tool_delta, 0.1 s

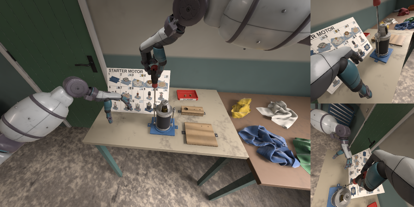R -6 234 442, 4 100 5, -81 1 58, 11, tips 21 37 152, 23 79 154, 9 56 79. L -197 486 434, 23 95 -20, -66 0 -76, 111, tips 21 8 153, 34 -123 155, 9 -124 154. Base. Camera 612, 0 68 73, 100 0 0

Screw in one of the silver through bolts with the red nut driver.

R499502507502499542489t506542481i508459481m500500500 L499499500500500500501t500499500i500500500m500500500 B500500500
